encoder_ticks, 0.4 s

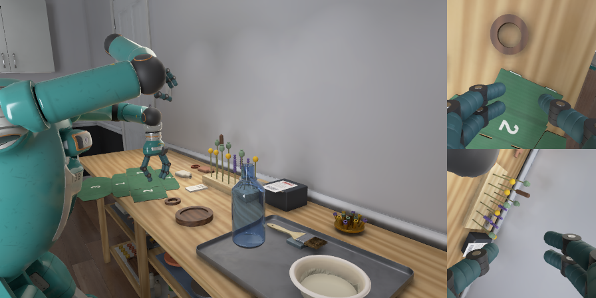R joints 117 20 -53 101 54 -97 47, 453 175 427, 71 34 -61, 30 64 71, 50, tips 0 -34 146, 12 33 147, -12 33 147. L joints 67 71 -55 125 -99 90 -86, 384 232 97, 0 1 -100, -89 -45 0, 35, tips 0 27 146, 12 -25 147, -12 -25 147. Torso joints 458. Base. Camera 326 -975 447, 26 94 -21, 96 -27 -3
3377,2274,1448,3198,2661,944,2582,50,0,-34,146,12,33,147,-12,33,147,2813,2858,1421,3467,925,3067,1069,35,0,27,146,12,-25,147,-12,-25,147,458,0,0,2048

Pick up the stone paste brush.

3377,2273,1448,3197,2660,945,2581,50,0,-34,146,12,33,147,-12,33,147,2813,2858,1421,3467,925,3067,1068,35,0,27,146,12,-26,147,-12,-26,147,458,48,-70,2039
